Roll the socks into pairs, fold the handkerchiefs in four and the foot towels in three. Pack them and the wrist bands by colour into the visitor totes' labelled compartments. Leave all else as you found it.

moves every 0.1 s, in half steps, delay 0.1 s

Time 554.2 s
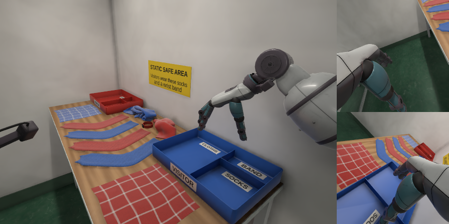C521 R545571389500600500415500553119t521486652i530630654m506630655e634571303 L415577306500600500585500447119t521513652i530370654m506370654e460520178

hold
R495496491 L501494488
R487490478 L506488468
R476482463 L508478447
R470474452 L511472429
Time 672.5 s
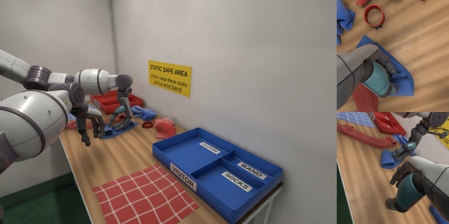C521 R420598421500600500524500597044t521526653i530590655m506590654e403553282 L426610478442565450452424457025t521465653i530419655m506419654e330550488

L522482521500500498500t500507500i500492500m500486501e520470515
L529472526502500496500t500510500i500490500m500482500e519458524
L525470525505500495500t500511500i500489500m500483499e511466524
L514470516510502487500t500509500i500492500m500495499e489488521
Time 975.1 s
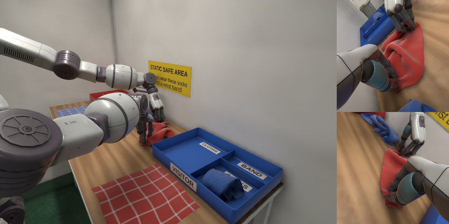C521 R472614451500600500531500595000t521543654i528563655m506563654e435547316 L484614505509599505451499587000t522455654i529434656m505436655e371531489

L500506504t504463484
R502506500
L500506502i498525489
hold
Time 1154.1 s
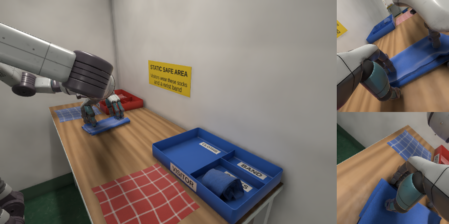C521 R388613493510599491427513567050t521523653i530593655m506593655e442526382 L416613523512599489427517566051t521478653i530406655m506407654e285564520

R500506498 L500508500
R502506498t500499500
R502508500
hold
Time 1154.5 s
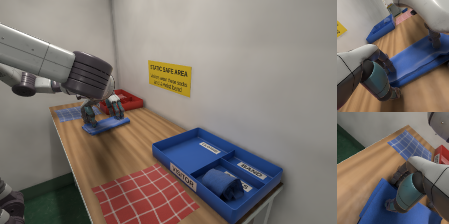C521 R388614493510599491427513567051t521522653i530593654m506593655e442526382 L415613523512599489427516566051t521478653i530406655m506407654e285564520

hold
R502506498t501500500 Lt501500500
hold
L500506500498500500500
Rt501502500i500499500m500498500 L502506498t501498500i500501500m500502500
R504506497t500505500i500496500m500495500 Lt501495500i500505500m500505500
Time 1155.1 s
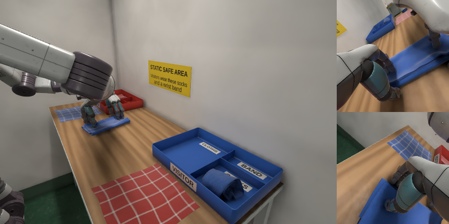C521 R388614493509599491427513567050t521522653i530593654m506593655e442526382 L415613523512599489427516566051t521478653i530406655m506407654e285564520

R507504495m500495500 L504504497m500505500
R507504495t500505500i500496500m500495500 L507504495i500505500m500505500
R507502495t500505500i500496500m500495500 L507502495t500496500i500505500m500505500
R507504495i500496500m500495500 L507502495t500496500i500505500m500505500
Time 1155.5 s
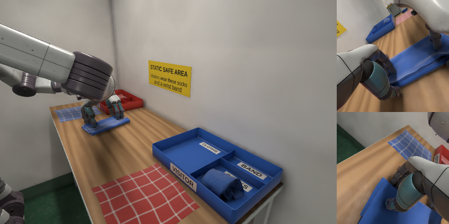C521 R389614492510599491427513567040t521528653i530589654m506586655e443526381 L416614522512599489427516566040t522473653i530413654m506414654e286564520

R507504495t500504500i500496500m500495500 L505504495t500496500i500505500m500505500
R507504495t500504500i500496500m500495500 L504504497t500496500i500505500m500505500
R507504495t500504500i500496500m500495500 L504504497t500496500i500505500m500505500
R507504495t500505500i500496500m500494500 L507504495t500495500i500505500m500505500
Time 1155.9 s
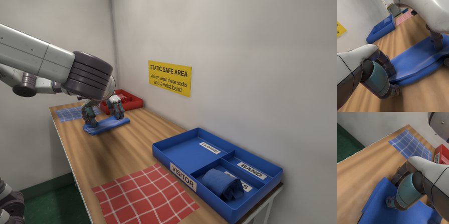C521 R390614491510599491427513567029t521532653i530584654m506581655e443526380 L417614521512599489427517566029t522469653i530419655m506419654e287564519

R507504495i500496500m500494500 L507504495t500495500i500505500m500505500
R507506495t500505500i500496500m500494500 L504506497t500495500i500505500m500505500
R507506495t500505500i500496500m500494499 L504506497t499495500i500505500m500505500
R507506495t500505500i500496500m500494499 L504506497t499495500i500506500m500505500
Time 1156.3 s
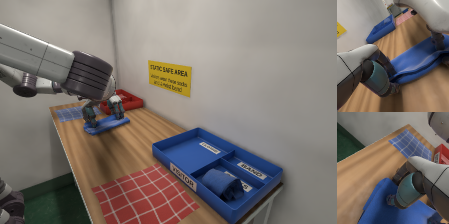C521 R391614490510599491427514567019t521538653i530579654m506574655e443526379 L418614520512599488427517566019t522464654i530425655m506425654e288565519

R507506495t500505500i500495500m500494499 L506506497t500494500i500506500m500505500
R507506495t500505500i500495500m500494500 L506506497t500493499i500506499m500505500
R507506493t500506500i500495500m500494500 L505506495t500495499i500507499m500505500
R507506493t500501500i500494500m500499499 L504504497t500497499i500506500m500505500
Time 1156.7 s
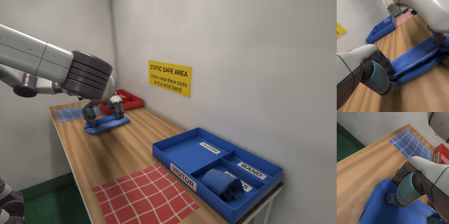C521 R392614490510599491427513567012t522541654i530575655m506571656e443525378 L419614519513599488427517566011t521462654i530430655m506430654e288565518

R507506493i500493499 L504504497i500504500m500505500
R507506495i500492499 L504506498i500500499m500505500
Ri500492499 Lm500506500
Rt500504499i500496499 L502506500t501490498i500506499m500502499
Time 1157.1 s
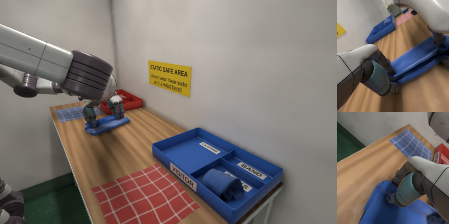C521 R392614489510599491427513567012t522539654i530570656m506572655e444525377 L420613518513599489427517566010t521464654i530432655m506435655e289565518

Rt501516496i500491497m500494498 Lt502478494i499514496m500505497
Rt502528491i499484493m501490496 Lt504467489i499521492m501508495
Rt504536486i499479490m501488494 L500506502t504464486i499522490m501511494
Ri499479490m501488494
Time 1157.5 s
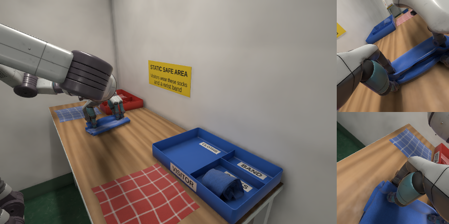C521 R393614489510599491427514567006t522543653i529568655m506570655e444525377 L420613518512599489427517566005t521461654i530435655m506435654e289565518

hold
Rt504532487 Lt505465487i500522490
Lm501511495
Ri504479491
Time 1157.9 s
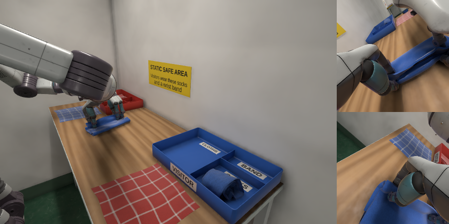C521 R392614489510599491427514567005t520543653i525568654m506570654e444525377 L420613518512599489427517566005t522460654i531436655m506435654e289565518

Lt504464486
hold
hold
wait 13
R502494496502502502500 L502492498502502502500
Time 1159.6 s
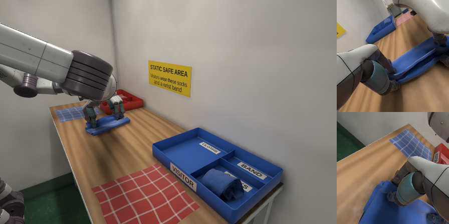C521 R393614489510599491427514567005t522543653i530568655m506570654e444525377 L420613518512599489427517566005t522460654i532436655m506435654e289565518

R505482493 L507480495503502504500
R511468489502502502500 L513464492503502504500
R513458490502502504500t503532487 L516456488505504505500
R515452490503504504500 L518452486505506505500i496522490
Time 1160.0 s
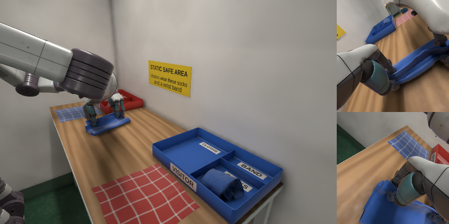C521 R394607487508599492428511568005t523544653i530568655m506569654e446523373 L422607517509599491428513568004t522460654i532436655m506435654e292563520

R517452490503504504500 L522452487505504507500
R521452491503504504500 L526452487503504506500m501511494
R523454491502504504500e513474475 L529452489503506504500
R525456493502506504500e513474477 L531456490503506504500m500511495
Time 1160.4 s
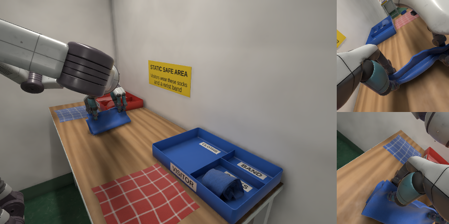C521 R398597485506600495430508571005t522544653i530569655m506569654e448518367 L427597514506600494430508571004t522460654i531436655m507436654e299558523

R529454495503506504500e511476475 L533456490503504504500
R529456495503506504500 L533456490503504504500
R531458496503504504500 L535458492504506502500i497523490
R534462500502504504500 L539462495504506502500
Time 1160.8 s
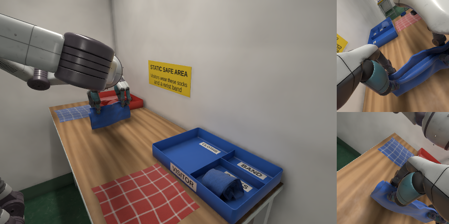C521 R404587485503600497432504574005t522544653i530569655m506569654e450514362 L434587512503600497432504574004t522461654i531436655m505437654e309554524

R538466505502506502500t503532487 L540466499502506504500t503463486m502510495
R541470509502506502500 L546468504502506502500t503462486m502511495
R545472512502506502500 L548474506504506502500
R545474513502506502500 L550476506504506502500
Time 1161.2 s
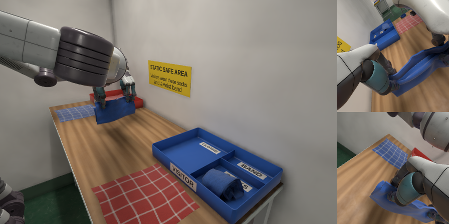C521 R413580486501600499435502576005t522544653i530569655m506569654e451511359 L443580513501600498435502576004t522461654i532437655m506437654e321548523

R544478515502506502500 L551476508502506502500t503461485i497523489
R546482518502506502500e504488502 L551480510502506500500
R548486518502506502500e503488506 L551484514502504500500
R548488520 L552490516502504500500
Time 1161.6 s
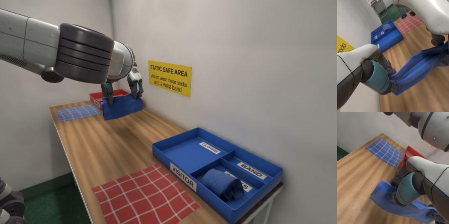C521 R422576489499600500439500579005t522544653i530569655m506569654e452509360 L454576514500600499439500579003t522461655i529437655m506438655e333541521

R548492522502504500500 L552492516502504500500
R544496519500504500500 L546496516502504500500
R540498517500504498500 L540496515
R531498514 L533496512
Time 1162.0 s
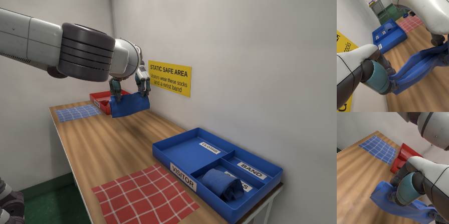C521 R432575494499600500441499581005t521544653i530569655m506569654e452509363 L464575518499600500441500580003t522461655i529437655m506438654e345533518

R521500511500502500500 L523498509502502498500
R509500505 L512500503
hold
hold
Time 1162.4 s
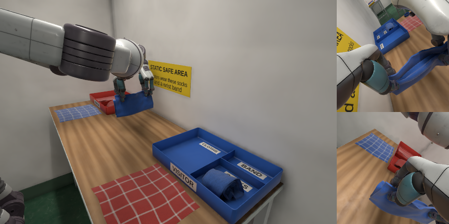C521 R435575495499600500441499581005t521544653i530569655m506570654e452509364 L467574519500600500441500581003t522461655i529437655m506438654e348531516

hold
hold
hold
R502502500
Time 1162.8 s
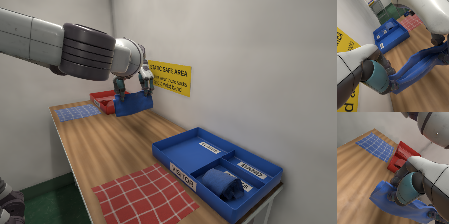C521 R435574495499600500441499581005t521544653i530569655m506570654e452509364 L467574519500600500441500581003t522461655i529437655m506438654e348531516

R502504500
hold
hold
hold
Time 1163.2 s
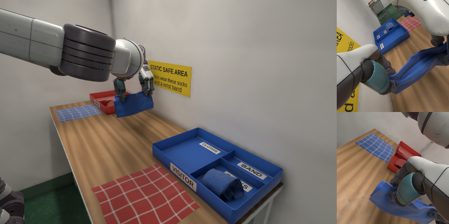C521 R435575495499600500441499581005t521544653i530569655m506569654e452509364 L467574519500600500441500581003t522461655i529437655m506438654e348531516

hold
hold
hold
hold
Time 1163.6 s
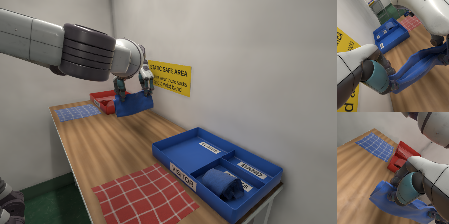C521 R435575495499600500441499581005t521544653i530569655m506569654e452509364 L467574519500600500441500581003t522461655i529437655m506438654e348531516

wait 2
R504496502 L504496502502500498500
R507490507 L507490505505500495500
R511482511500500498500 L511484507507500491500
R513480512 L513484510508500487500
R511484509e503484510 L511486507505500489500
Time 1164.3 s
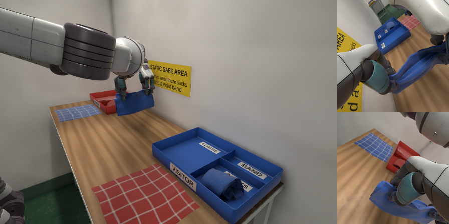C521 R437572497500600500441500581005t521544653i530569655m506569654e452508366 L469572520505600504441499581003t522461655i529437655m506438655e347531517

R507490507e503488508 L507492505505500493500
hold
R500498500 L502500500
hold
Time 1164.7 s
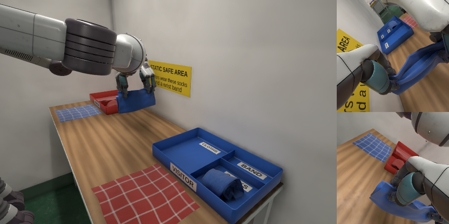C521 R438571498500600500441500581005t521544653i530569655m506570654e452506367 L470571521509599507441500581003t522461655i529437655m506438655e346531518

hold
hold
hold
B500497500
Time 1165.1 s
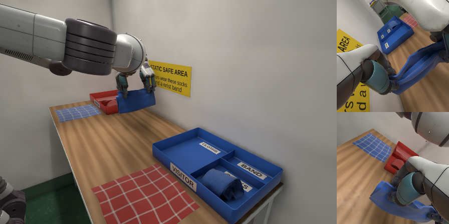C521 R438570498500600500441500581005t521544653i530569655m506570654e452506367 L470570521509599507441500581003t522461655i529437655m506438655e346531518

B500494500
B500491500
B500489500
B500486500
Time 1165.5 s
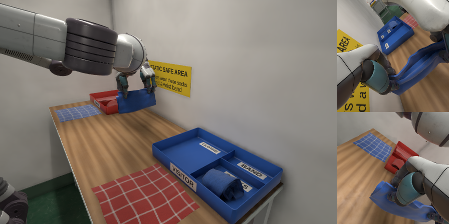C521 R439570496500600500441500581005t521544653i530569655m506570654e454506364 L472570519509599507441500581003t522461655i529437655m506438655e348531515

L500500500 B500484500
B501481499
B501479499
R502500498 B500476500
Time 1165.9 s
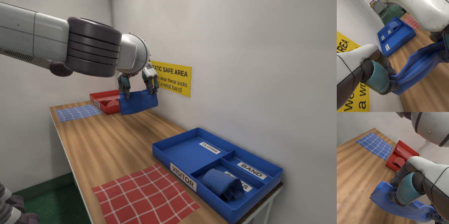C521 R444570490500600500441500581005t521544653i530569655m506570654e459506358 L476570513509599507441500581003t522461655i529437655m506438655e353531509

B500474500
B500472500
B501470499
B501468499
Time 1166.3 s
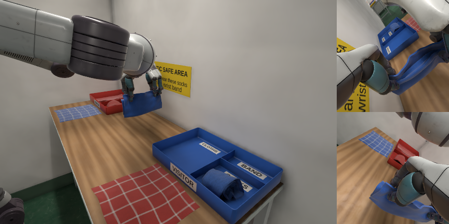C521 R451570481500600500441500581005t521544653i530569655m506570654e466506349 L483570504509599507441500581003t522461655i529437655m506438655e360531500

B501466499
B500465500
B500463500
B500462500
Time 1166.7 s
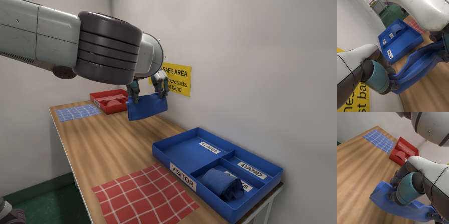C521 R460571469500600500442500581005t521544653i530569655m506570654e474506337 L492571493509599507441500581003t522461655i529437655m506438655e369531488

B501461499
B501460499
B501459499
B500459500
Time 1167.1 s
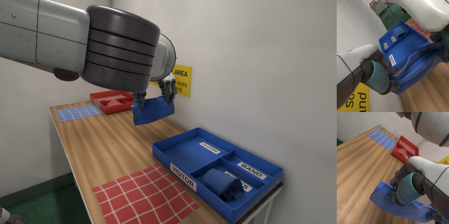C521 R470570456500600500442500581005t521544653i530569655m506570654e484506323 L502570479509599507442500581003t522461655i529437655m506438655e379531474

B500459500
B500459499
B501458499
B501458499
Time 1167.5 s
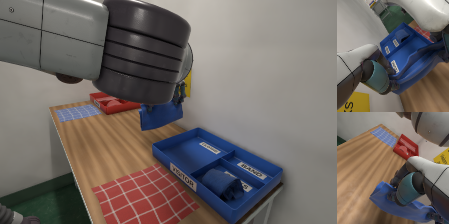C521 R480570441500600500442500581005t521544653i530569655m506570654e495506309 L512570465509599507442500581003t522461655i529437655m506438655e390531460

B501459500
B501460500
B500460500
B500461499
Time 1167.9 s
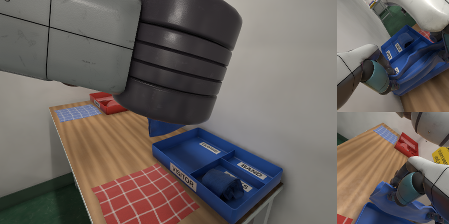C521 R491570428500600500442500581005t521544653i530569655m506570654e505506295 L523571451509599507442500581003t522461655i529437655m506438655e400531447

B500462499
B501464499
B501465500
B501467500
